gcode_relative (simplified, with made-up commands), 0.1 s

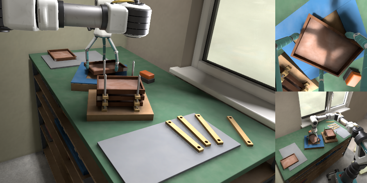R 488 -437 884, -1 1 -100, 51 -86 -1, 145, tips 0 -74 201, 69 41 200, -70 42 200. Base. Camera -606 -572 1290, 90 -4 -44, -1 -100 8

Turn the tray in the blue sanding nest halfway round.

G91 G1 X-0.9 Y0.1 Z0.0 A0.0 B-0.2 C4.2 S129.2
M100 (index) -0.3 0.9 0.4
